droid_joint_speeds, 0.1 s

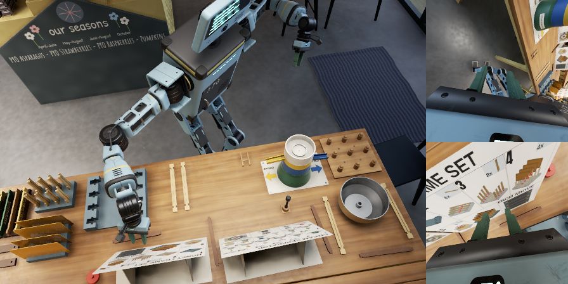R joints 112 95 -94 71 -100 75 -149, 339 -793 219, 16 -25 -95, -82 -58 2, 35. L joints 121 109 -106 125 114 -72 13, 302 408 216, 16 -54 -83, -3 -84 54, 42. Torso joints 472. Base. Camera 897 -832 1469, -41 38 -83, 76 65 -8

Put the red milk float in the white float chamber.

[0.00, 0.00, 0.01, 0.02, -0.01, 0.01, 0.02, 0.68, 0.00, -0.01, -0.01, -0.02, 0.01, 0.00, -0.02, 0.62, 0.000, -0.054, -0.070, 0.00]
